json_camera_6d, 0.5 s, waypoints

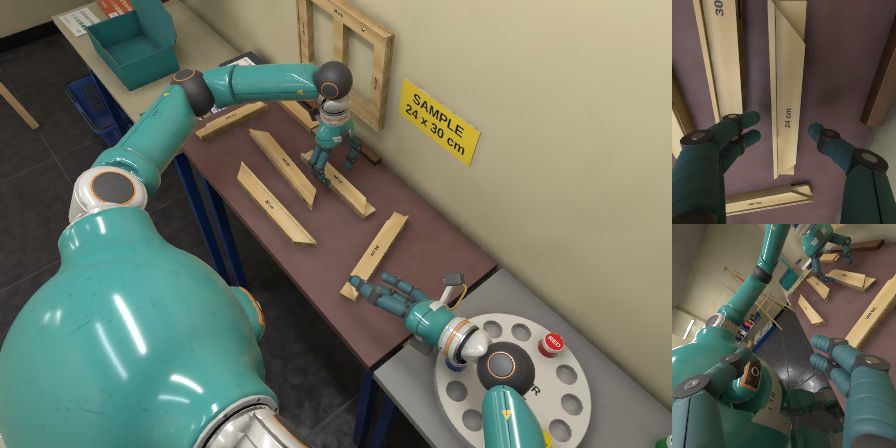R 61 97 772, -69 -40 60, 60 15 79, 65, tips 0 -44 146, 12 37 147, -12 37 147. L 1 -121 1096, 2 65 76, 81 -46 37, 53, tips 0 36 146, 12 -34 146, -12 -34 147. Base. Camera 863, 0 -59 -81
{"right": {"position": [0.061, 0.097, 0.772], "rotation": [0.406, -0.903, -0.140, 0.600, 0.148, 0.786], "gripper": 0.065, "thumb": [0.000, -0.044, 0.146], "index": [0.012, 0.037, 0.147], "middle": [-0.012, 0.037, 0.147]}, "left": {"position": [0.001, -0.121, 1.096], "rotation": [-0.590, -0.607, 0.533, 0.807, -0.461, 0.370], "gripper": 0.053, "thumb": [0.000, 0.036, 0.146], "index": [0.012, -0.034, 0.146], "middle": [-0.012, -0.034, 0.147]}, "base": [0.000, 0.000, 0.000]}

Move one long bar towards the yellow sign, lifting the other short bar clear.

{"right": {"position": [0.020, 0.053, 0.886], "rotation": [0.293, -0.896, 0.333, 0.750, 0.432, 0.501], "gripper": 0.053, "thumb": [0.000, -0.036, 0.146], "index": [0.012, 0.034, 0.147], "middle": [-0.012, 0.034, 0.147]}, "left": {"position": [-0.024, -0.126, 1.069], "rotation": [-0.102, -0.839, 0.535, 0.990, -0.138, -0.028], "gripper": 0.052, "thumb": [0.000, 0.036, 0.146], "index": [0.012, -0.034, 0.146], "middle": [-0.012, -0.034, 0.147]}, "base": [0.000, 0.000, 0.000]}
